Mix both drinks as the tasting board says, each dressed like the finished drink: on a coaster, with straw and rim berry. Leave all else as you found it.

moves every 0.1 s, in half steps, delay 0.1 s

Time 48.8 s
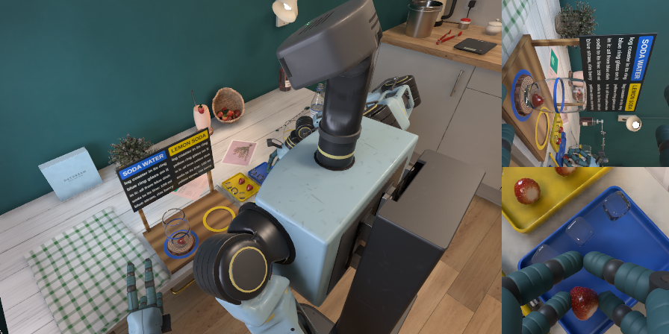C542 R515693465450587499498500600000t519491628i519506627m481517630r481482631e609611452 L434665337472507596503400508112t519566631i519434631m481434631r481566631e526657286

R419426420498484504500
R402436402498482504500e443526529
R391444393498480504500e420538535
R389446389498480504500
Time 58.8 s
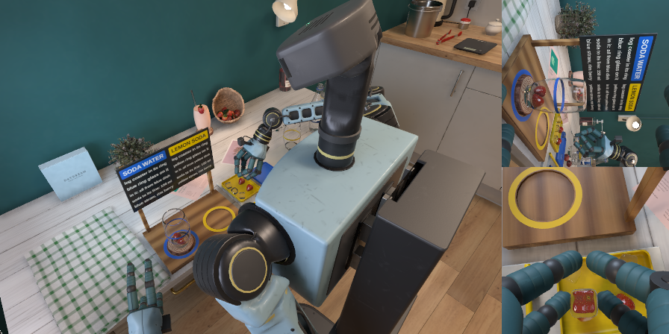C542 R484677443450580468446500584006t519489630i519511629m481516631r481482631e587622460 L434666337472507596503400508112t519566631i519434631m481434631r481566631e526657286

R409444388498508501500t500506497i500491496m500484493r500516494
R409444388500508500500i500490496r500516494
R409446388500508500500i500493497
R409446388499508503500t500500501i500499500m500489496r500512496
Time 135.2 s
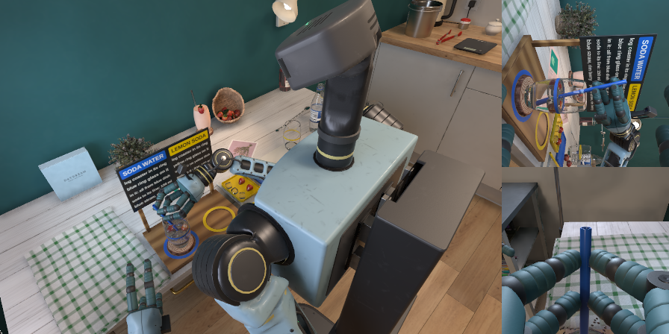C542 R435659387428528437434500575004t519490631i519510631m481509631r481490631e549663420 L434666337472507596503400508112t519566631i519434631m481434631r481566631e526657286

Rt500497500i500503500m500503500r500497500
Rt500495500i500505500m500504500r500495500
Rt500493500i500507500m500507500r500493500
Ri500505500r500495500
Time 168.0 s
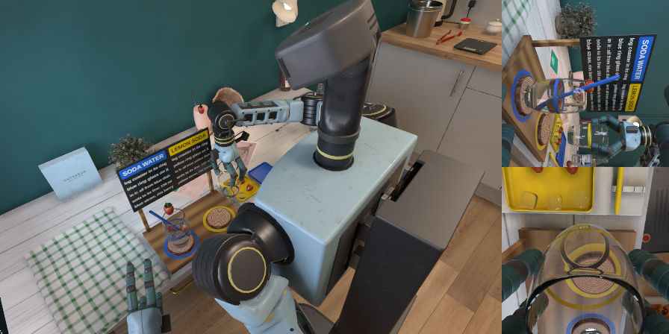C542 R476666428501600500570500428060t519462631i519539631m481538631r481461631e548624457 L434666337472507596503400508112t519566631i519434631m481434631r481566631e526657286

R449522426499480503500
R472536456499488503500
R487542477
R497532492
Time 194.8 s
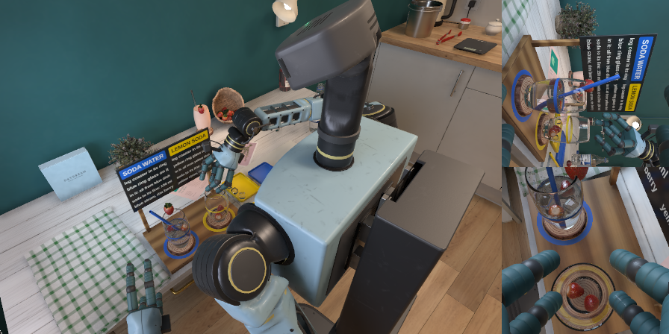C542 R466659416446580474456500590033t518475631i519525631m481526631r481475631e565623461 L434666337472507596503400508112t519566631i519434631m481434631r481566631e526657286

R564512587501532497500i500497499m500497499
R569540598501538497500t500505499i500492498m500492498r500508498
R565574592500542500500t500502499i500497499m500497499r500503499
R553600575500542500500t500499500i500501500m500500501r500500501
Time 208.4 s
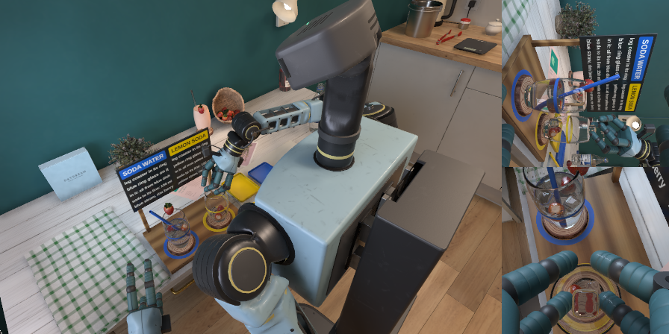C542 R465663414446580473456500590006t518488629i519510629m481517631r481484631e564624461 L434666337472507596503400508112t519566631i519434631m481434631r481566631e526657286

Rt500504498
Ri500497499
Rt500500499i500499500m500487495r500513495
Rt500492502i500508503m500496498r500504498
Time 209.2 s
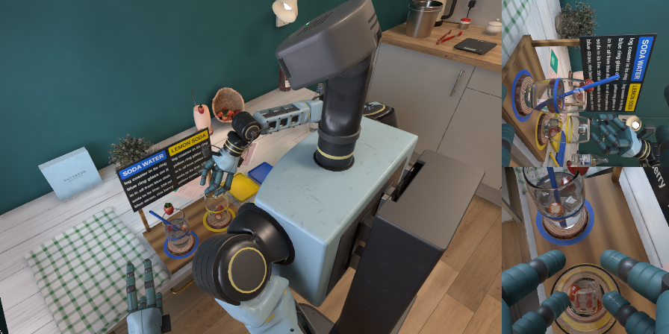C542 R465663414446580473456500590033t518475631i519523631m481525631r481475631e564624461 L434666337472507596503400508112t519566631i519434631m481434631r481566631e526657286

Rr500497500
hold
R506488501
R509470506
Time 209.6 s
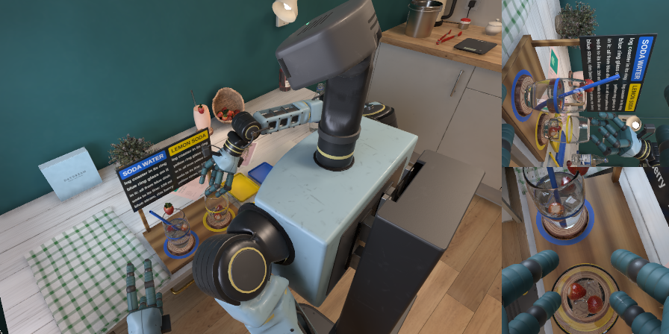C542 R465663414446580473456500590037t518473631i519527631m481527631r481472631e564624461 L434666337472507596503400508112t519566631i519434631m481434631r481566631e526657286

R526466521t500505500i500496500m500496500r500505500
R550478546499498503500
R574504570497496507500t500505500i500496500r500505500
R592526590496494508500t500501500i500499500m500500501r500501500
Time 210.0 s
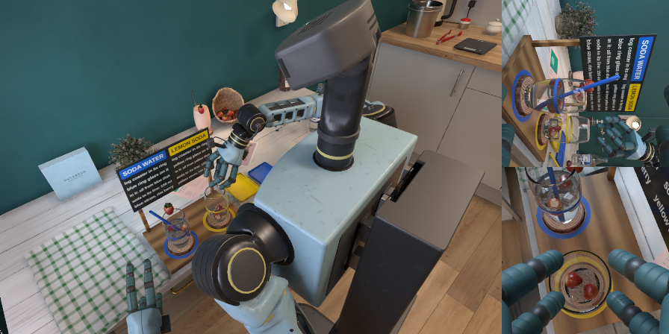C542 R470659419446579473456500590030t518477631i519524631m481524630r481476631e569622462 L434666337472507596503400508112t519566631i519434631m481434631r481566631e526657286

R592546600496494508500t500504499i500494499m500495499r500506499
R580558608496494508500t500501500i500498500m500497500r500502500
R540570606496494508500t500504499i500495499m500495499r500506499
R487578598497492507500t500499501i500501501m500500501r500499501
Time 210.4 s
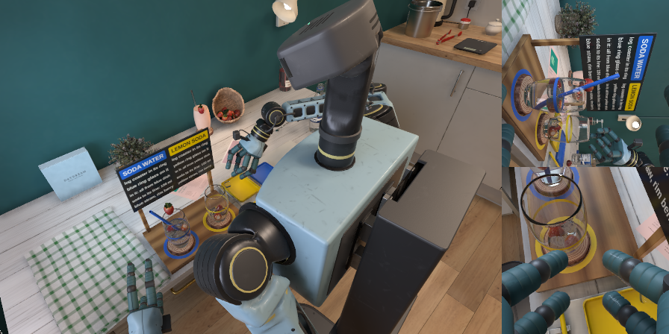C542 R485666437442576469453500588024t518480631i519520630m481521630r481480631e590618460 L434665337472507596503400508112t519566631i519434631m481434631r481566631e526657286

R441578584497492507500
R418572568497494507500
R425564546t500499500r500499500
R450554526
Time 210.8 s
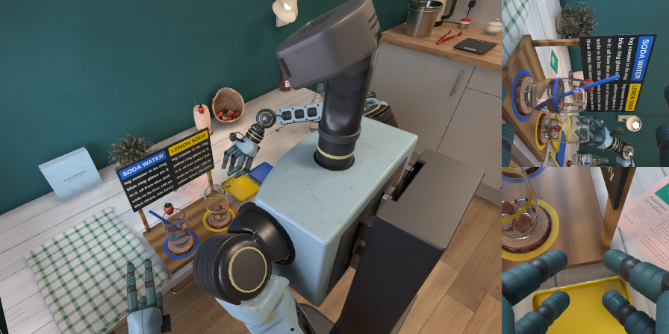C542 R476680451441572464449501586026t518479631i519521631m481521631r481479631e585625460 L434666337472507596503400508112t519566631i519434631m481434631r481566631e526657286

R475540510
hold
hold
hold
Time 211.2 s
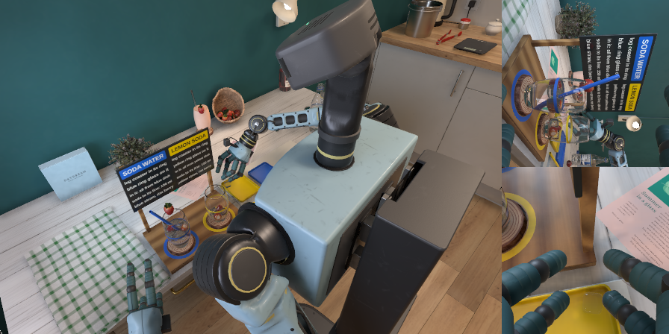C542 R471686454440572464449500586026t518479631i519521631m481522631r481479631e577630459 L434665337472507596503400508112t519566631i519434631m481434631r481566631e526657286

hold
hold
hold
hold
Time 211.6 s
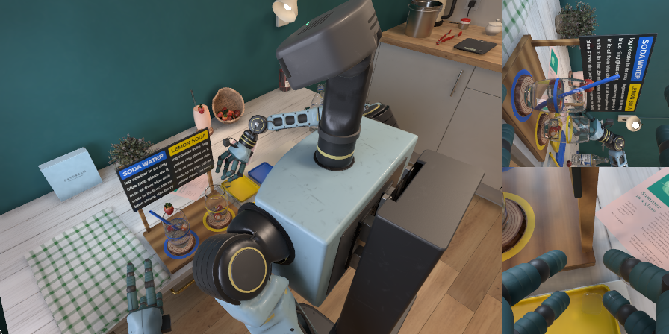C542 R471686454440572464449500586026t518479631i519521631m481522631r481479631e577630459 L434666337472507596503400508112t519566631i519434631m481434631r481566631e526657286

R501498497
hold
hold
R497516499m500499500e493502500
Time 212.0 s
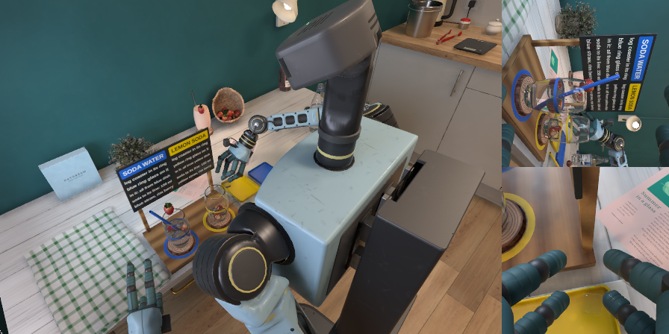C542 R471686454440572464449500586026t518479631i519521631m481522631r481479631e577630459 L434666337472507596503400508112t519566631i519434631m481434631r481566631e526657286

R497534502e488510496
R497544502e487514495
R500540500
R502530496
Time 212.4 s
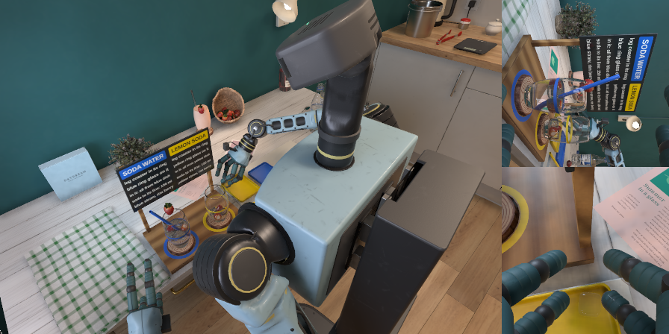C542 R470692454441572464449500586026t518479631i519521631m481521631r481479631e575631458 L434666337472507596503400508112t519566631i519434631m481434631r481566631e526657286

R505522494
R504516492
R504514492
hold
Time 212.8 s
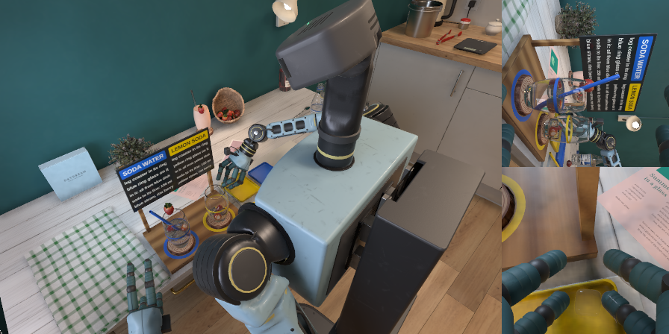C542 R471696453440572464449500586026t518479631i519521631m481521631r481479631e575633457 L434666337472507596503400508112t519566631i519434631m481434631r481566631e526657286

hold
hold
R502500499t500505500i500494500m500495500r500505500
hold
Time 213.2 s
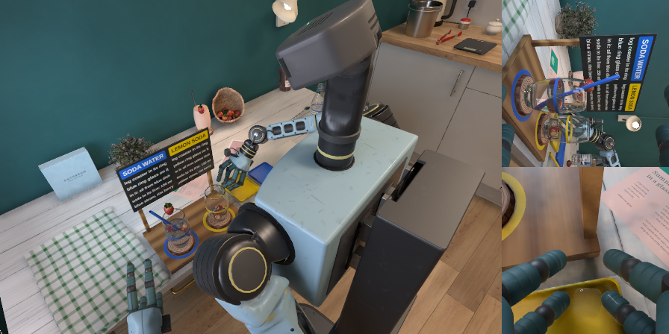C542 R471696453440572464449500586026t518479631i519521631m481521631r481479631e575633457 L434666337472507596503400508112t519566631i519434631m481434631r481566631e526657286

Rt500505500i500494500m500494500
Rt500501499i500498499m500498499r500501499
Rt500503499i500495498m500493498r500506498
Rt500506497i500490495m500488495r500512495
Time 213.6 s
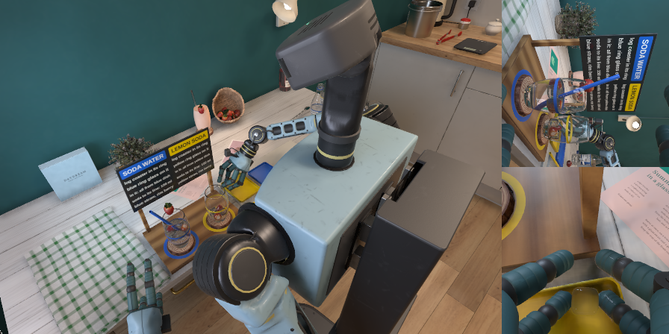C542 R471697453440572464449500586014t518484630i519514631m481517631r481482631e575633457 L434666337472507596503400508112t519566631i519434631m481434631r481566631e526657286

Rt500509497i500486494m500483493r500517494
Rr500516494
hold
Rt500499500i500501500m500488495r500512496
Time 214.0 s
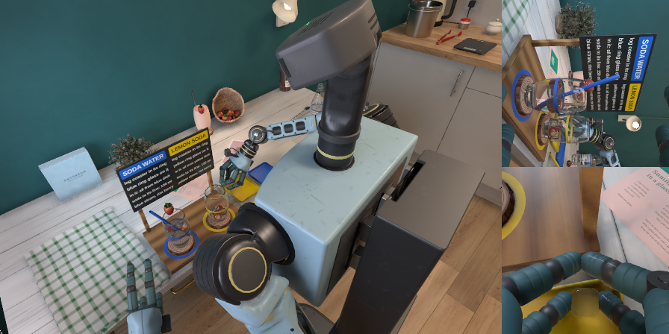C542 R471697453440572464449500586000t518491628i519504626m481516631r481483631e575633457 L434666337472507596503400508112t519566631i519434631m481434631r481566631e526657286

Rt500494502i500508503m500496499r500504499
hold
Rt500499501i500501501m500490497r500510497
Rt500506498i500492497m500484494r500516494
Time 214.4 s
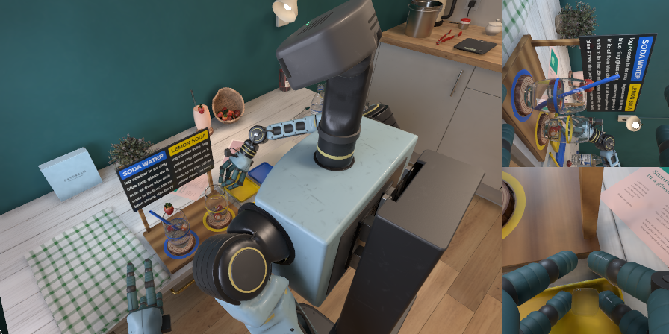C542 R471697453440572464449500586008t518486630i519510629m481517631r481483631e575633457 L434666337472507596503400508112t519566631i519434631m481434631r481566631e526657286

Rt500507497m500484493
Ri500493497m500484493
Rt500502499
Rt500496502i500505502m500494498r500507498
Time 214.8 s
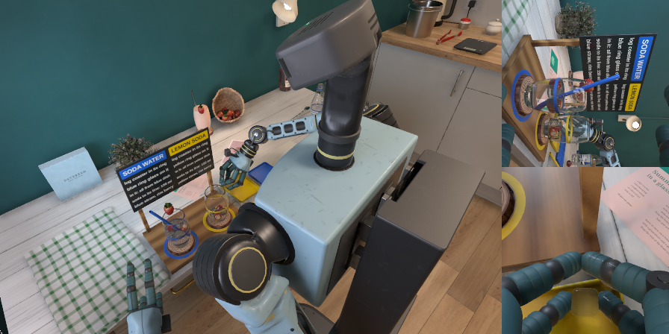C542 R471697453440572464449500586000t518491628i519504627m481516631r481483631e575633457 L434666337472507596503400508112t519566631i519434631m481434631r481566631e526657286

Rt500494502i500508503m500496499r500504499
hold
Rt500501499i500499499m500490496r500510496
Rt500506497i500491496m500484493r500516493
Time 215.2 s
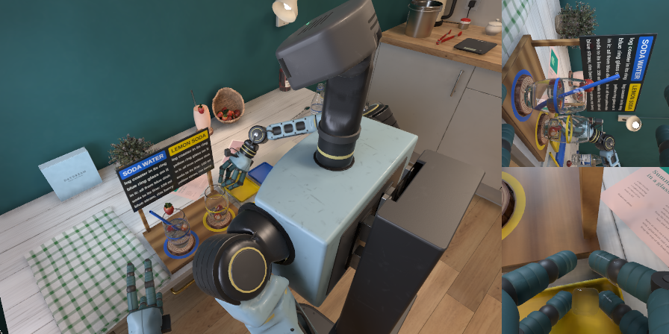C542 R471697453440572464449500586008t518486630i519511629m481517631r481483631e575633457 L434666337472507596503400508112t519566631i519434631m481434631r481566631e526657286

Rm500483493
Rt500504499
Rm500484494r500515494
Rt500496502i500506502m500493498r500506498
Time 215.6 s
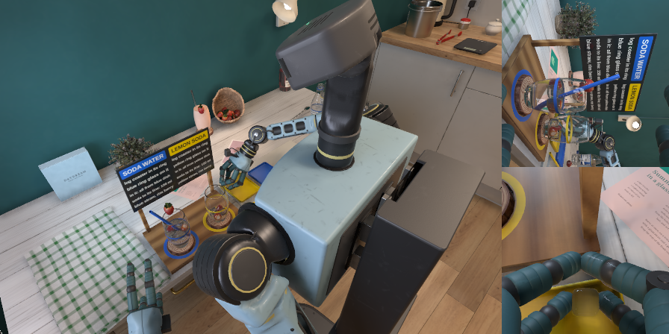C542 R471697453440572464449500586000t518491628i519504626m481516631r481484631e575633457 L434666337472507596503400508112t519566631i519434631m481434631r481566631e526657286

Rt500494502i500508503m500496499r500503499
hold
Rt500501500i500499500m500490496r500510497
Rt500507497i500491496m500484493r500516494
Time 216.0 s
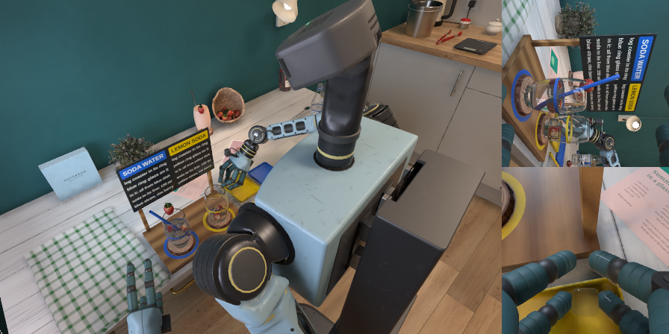C542 R471697453440572464449500586009t518486630i519511629m481517631r481483631e575633457 L434666337472507596503400508112t519566631i519434631m481434631r481566631e526657286

Ri500490496
Rt500504498i500493497
hold
Rt500496502i500506502m500494498r500507498
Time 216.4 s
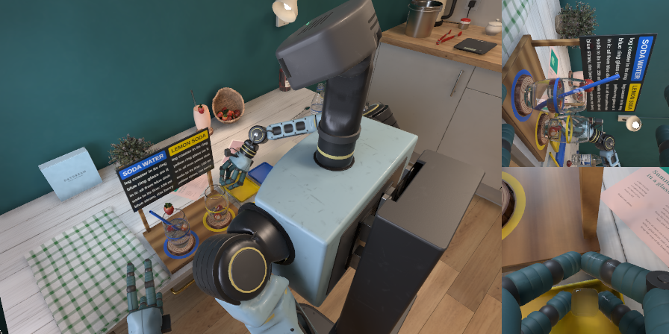C542 R471697453440572464449500586000t518491627i519504626m481516630r481483631e575633457 L434666337472507596503400508112t519566631i519434631m481434631r481566631e526657286

Rt500494503i500508503m500496499r500504499
Rt500495502m500496499
Rt500501500i500499500m500490497r500510497
Rt500507497i500491496m500484494r500516494
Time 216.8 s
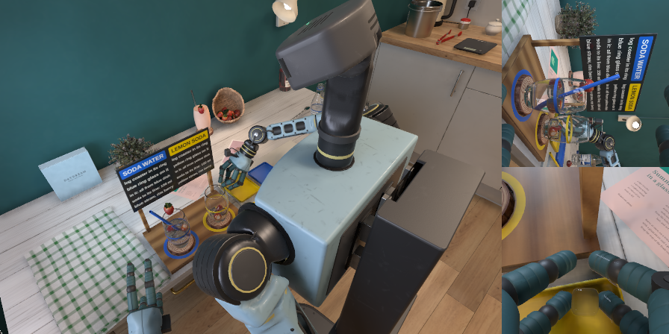C542 R471697453440572464449500586009t518486630i519511629m481517631r481483631e575633457 L434666337472507596503400508112t519566631i519434631m481434631r481566631e526657286

Ri500490496
Rt500504498i500493497
Ri500497499
Rt500496502i500506503m500493498r500507498
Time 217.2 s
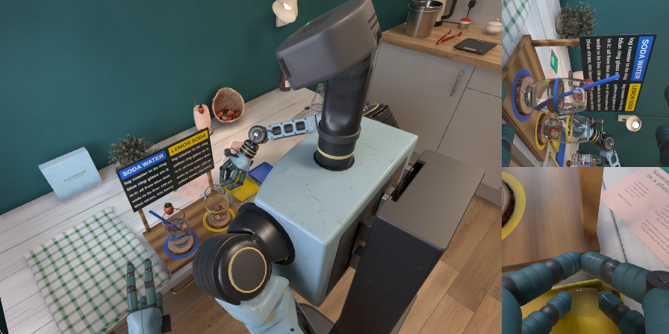C542 R471697453440572464449500586000t518491628i519504626m481516631r481483631e575633457 L434666337472507596503400508112t519566631i519434631m481434631r481566631e526657286

Rt500494502i500508503m500496498r500504498
Rm500496499r500504499
Rt500501499i500499499m500490496r500510496
Rt500507498i500491496m500484494r500516494
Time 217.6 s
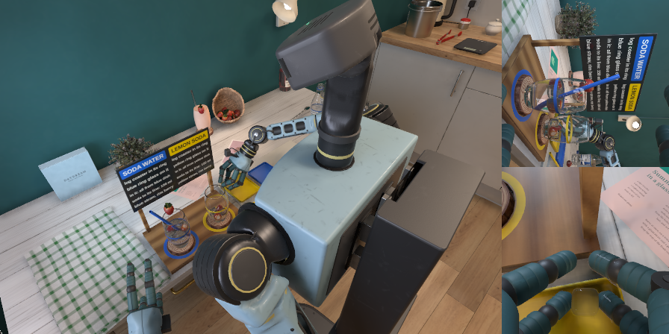C542 R471697453440572464449500586009t518486630i519511629m481517631r481483631e575633457 L434666337472507596503400508112t519566631i519434631m481434631r481566631e526657286

Rt500507498i500490496
Ri500493497m500484494
hold
Rt500496501i500505502m500493498r500507498
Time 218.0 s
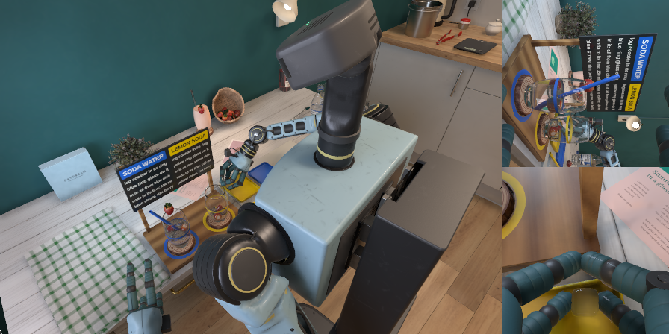C542 R471697453440572464449500586000t518491628i519504627m481516631r481483631e575633457 L434666337472507596503400508112t519566631i519434631m481434631r481566631e526657286

Rt500494502i500508503m500496499r500504499
hold
Rt500501500i500499500m500490497r500510497
Rt500506497i500491496m500484493r500516493
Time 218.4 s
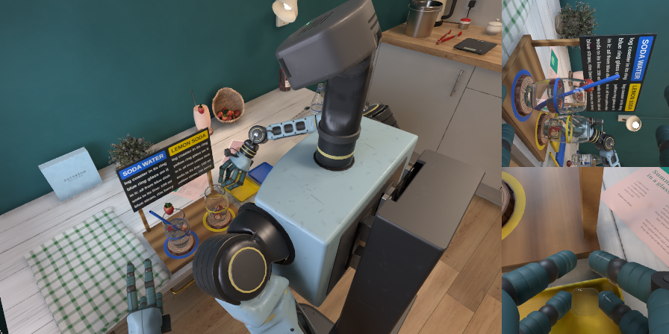C542 R471697453440572464449500586008t518486630i519511629m481517631r481483631e575633457 L434666337472507596503400508112t519566631i519434631m481434631r481566631e526657286

Rt500507497
Rt500504498r500516494
R501486497
R502464496t500496502i500505502m500493498r500506498
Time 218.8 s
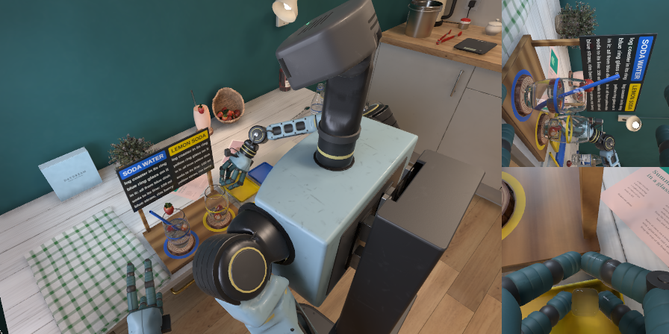C542 R471697453440572464449500586000t518491628i519504626m481516631r481483631e575633457 L434666337472507596503400508112t519566631i519434631m481434631r481566631e526657286

R510434483t500494502i500508503m500496499r500504499
R524408464502502496500t500495502
R539394437503504493500t500501500i500499500m500490497r500510497
R546386411504506492500t500507498i500491497m500484494r500516494
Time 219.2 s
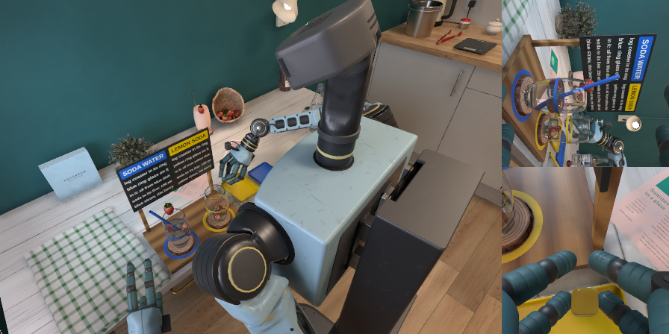C542 R473685450441573466450500586009t518486630i519511629m481517631r481482631e579629459 L434666337472507596503400508112t519566631i519434631m481434631r481566631e526657286

R534386393503506491500i500490496
R508384383505508489500t500504498i500493497
R477396385505508489500
R453412392503506491500t500496502i500505502m500494498r500507498
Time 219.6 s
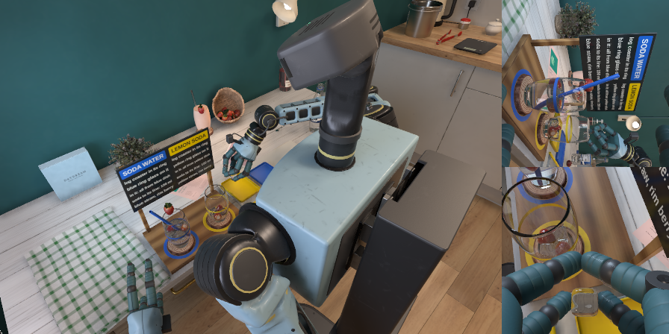C542 R478666432444577471454500589000t518491628i519504627m481516631r481483631e585621461 L434665337472507596503400508112t519566631i519434631m481434631r481566631e526657286

R440446408503504493500t500494502i500508503m500496499r500504499
R438484426e402508499
R448518448t500501499i500500499m500490496r500510496
R467534469t500507497i500491495m500484493r500516493
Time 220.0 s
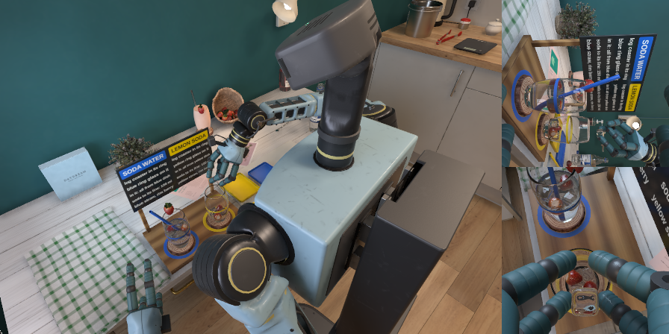C542 R468658417446580474456500590009t518486630i519511629m481517631r481483631e569621462 L434666337472507596503400508112t519566631i519434631m481434631r481566631e526657286

R484534484m500484493
Ri500493498
Ri500497499
Rt500496502i500505503m500494498r500506498
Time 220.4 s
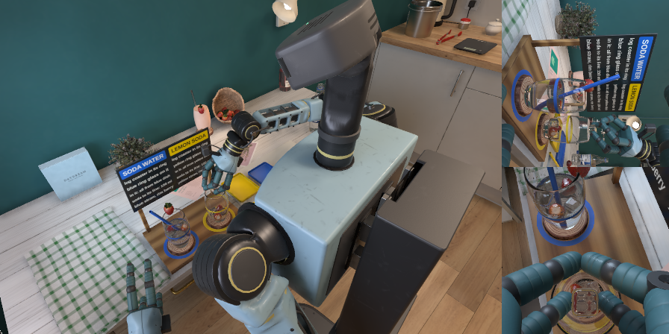C542 R464663414446580473456500590000t518491628i519504626m481516631r481483631e563623461 L434666337472507596503400508112t519566631i519434631m481434631r481566631e526657286

R502500499t500494503i500508503m500496499r500504499
Rt500495502r500504499
Rt500501499i500499499m500489496r500511496e502514496
Rt500507497i500491496m500484493r500516494e503542486
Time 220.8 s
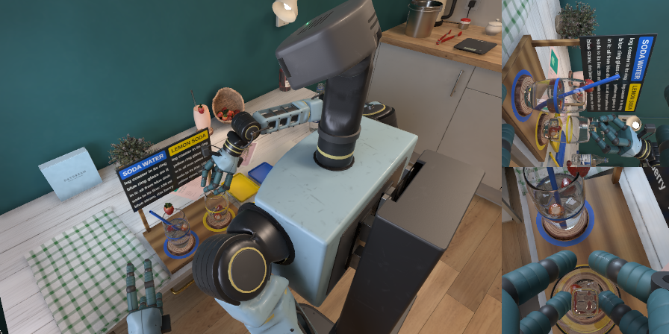C542 R464663414446580473456500590008t518487630i519510629m481517631r481483631e563624461 L434666337472507596503400508112t519566631i519434631m481434631r481566631e526657286

Re504568473
Re501584463
Re499588452
Rt500496502i500505502m500494498r500507498e495588446
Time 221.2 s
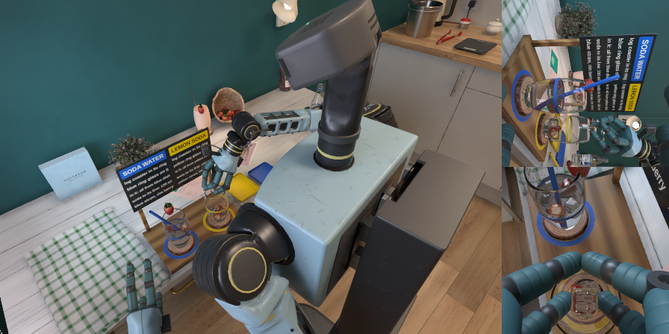C542 R464663414446580473456500590000t518491628i519504626m481516631r481483631e564633457 L434666337472507596503400508112t519566631i519434631m481434631r481566631e526657285

Rt500494502i500508503m500497499r500504499e493584440
Rm500496499e492562450
R502500499t500501499i500499499m500489496r500511496
Rt500507498i500490496m500484494r500516494
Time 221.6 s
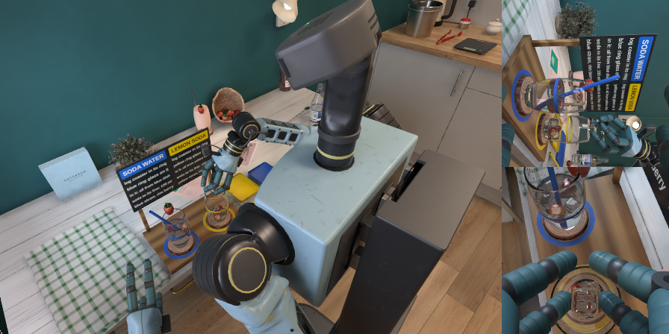C542 R464663414446580473456500590009t518486630i519511629m481517631r481483631e563647448 L434666337472507596503400508112t519566631i519434631m481434631r481566631e526657285

Ri500490496
Rt500504499
Ri500497499
Rt500499500i500501501m500489496r500511496
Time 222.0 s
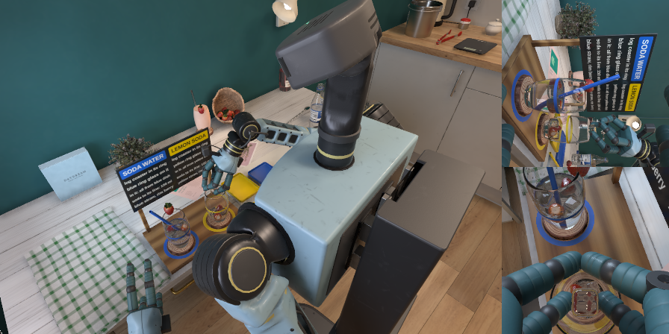C542 R464663414446580473456500590000t518491628i519504626m481516631r481483631e563648447 L434666337472507596503400508112t519566631i519434631m481434631r481566631e526656286

Rt500494501i500507502m500495498r500505498
Rt500487503i500516504m500504500r500496500
Rt500484502i500521503m500510500r500490500
Rm500511500r500490500
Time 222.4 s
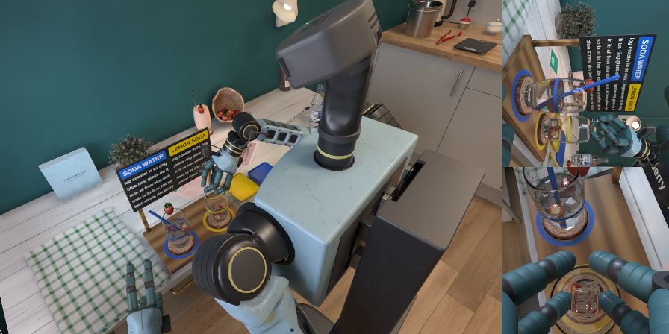C542 R464663414446580473456500590021t518480631i519517630m481520631r481480631e563648447 L434666337472507596503400508112t519566631i519434631m481434631r481566631e526656286

Ri500510501
Rm500504500r500497500
Rm500501500
R503496501
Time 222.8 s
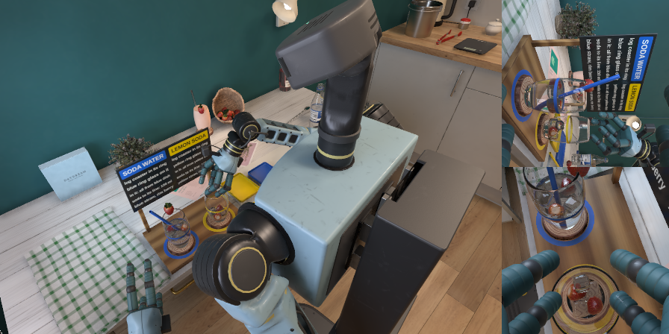C542 R464663414446580473456500590037t518474631i519526631m481527631r481473631e563648447 L434666337472507596503400508112t519566631i519434631m481434631r481566631e526656286

R507482503
R509466503
R511458505
R511460505
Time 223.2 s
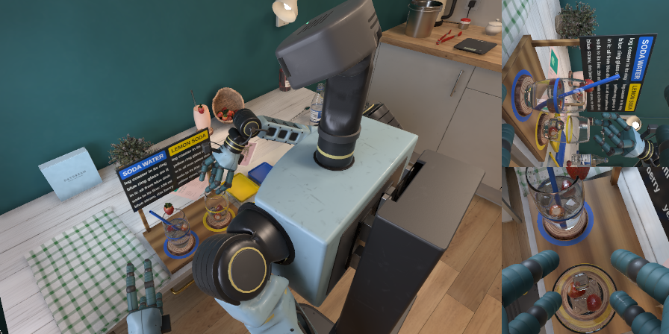C542 R465659415446580473456500590037t518473631i519526631m481527631r481473631e562646448 L434666337472507596503400508112t519566631i519434631m481434631r481566631e526656286

R507474503
hold
R502496499
hold
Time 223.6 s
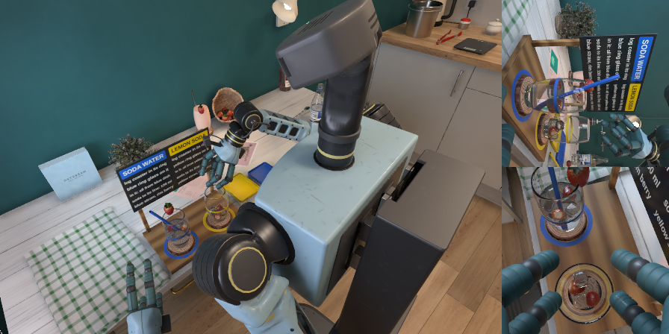C542 R466655416446580473456500590037t518473631i519526631m481527631r481473631e562645449 L434666337472507596503400508112t519566631i519434631m481434631r481566631e526656286

hold
hold
hold
R503500501
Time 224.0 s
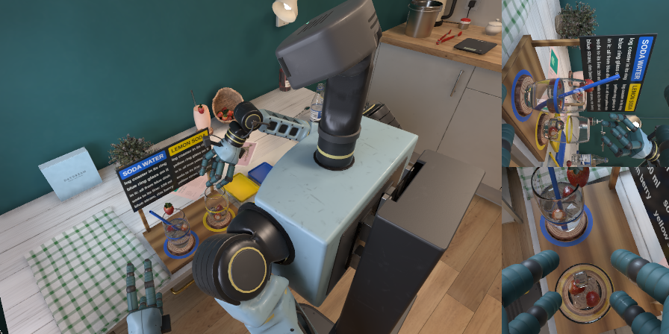C542 R466655416446580473456500590037t518473631i519526631m481527631r481473631e562645449 L434666337472507596503400508112t519566631i519434631m481434631r481566631e526656286

hold
R504500499
hold
hold
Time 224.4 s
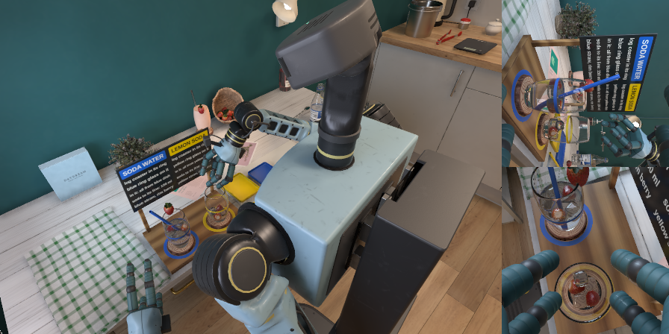C542 R466656416446580473456500590037t518473631i519526631m481527631r481473631e562645449 L434666337472507596503400508112t519566631i519434631m481434631r481566631e526656286

hold
hold
L501498497
L499498496 B500499500
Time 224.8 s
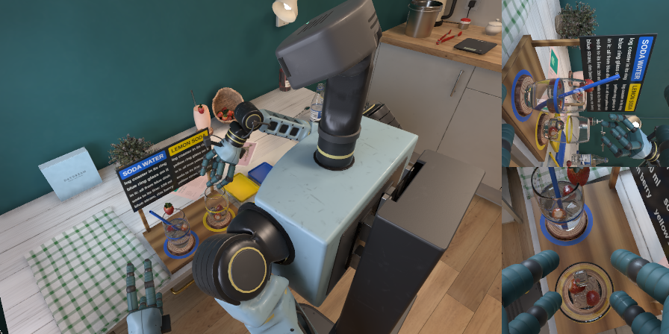C542 R466656416446580473456500590037t518473631i519526631m481527631r481473631e562645449 L434666337472507596503400508112t519566631i519434631m481434631r481566631e526656286

L497500495 B500497500
L496500493 B499496500
L496498493 B499495500
L493498490 B499494500
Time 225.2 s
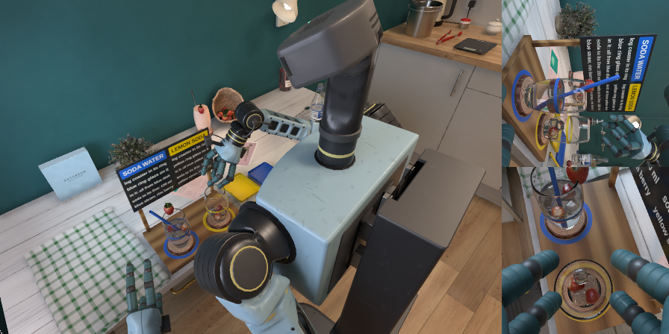C542 R467656416446580473456500590037t518473631i519526631m481527631r481473631e563645450 L434666337472507596503400508112t519566631i519434631m481434631r481566631e526657286

L490500490 B500493500
L488500489 B499493500
L487498487 B499492500
L486498483 B499490500
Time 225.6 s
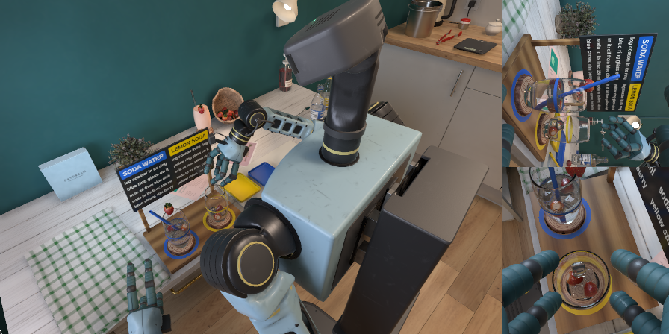C542 R469656418446580473456500590037t518473631i519526631m481527631r481473631e565645451 L434666337472507596503400508112t519566631i519434631m481434631r481566631e526657286

L485498481 B499489500
L483500482 B499489499
L480498482 B499488499
L478500479 B499487500
